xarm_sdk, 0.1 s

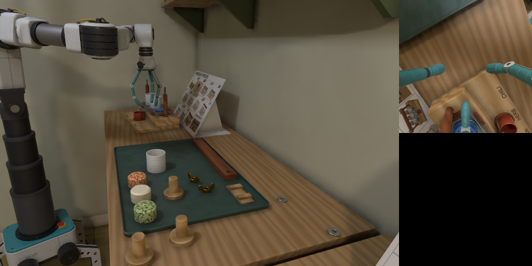R 489 -302 164, 1 0 -100, -23 97 0, 73, tips 0 -43 199, 37 21 199, -37 22 199. Base. Camera -89 -1382 426, 60 74 -32, 78 -63 1
arm.set_servo_cartesian([488.9, -302.3, 163.6, -180.0, 0.4, -166.5])
arm.set_gripper_position(353)
arm.move_thumb(0.0, -42.7, 198.9)
arm.move_index(37.1, 21.3, 199.2)
arm.move_middle(-37.0, 21.5, 199.3)
base.move(0.0, 0.0, 0.0)

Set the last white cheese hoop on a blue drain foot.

arm.set_servo_cartesian([456.0, -362.8, 155.2, -180.2, -0.1, -167.9])
arm.set_gripper_position(355)
arm.move_thumb(0.0, -42.9, 198.9)
arm.move_index(37.5, 21.3, 199.2)
arm.move_middle(-37.6, 21.8, 199.3)
base.move(0.0, -0.1, 0.0)
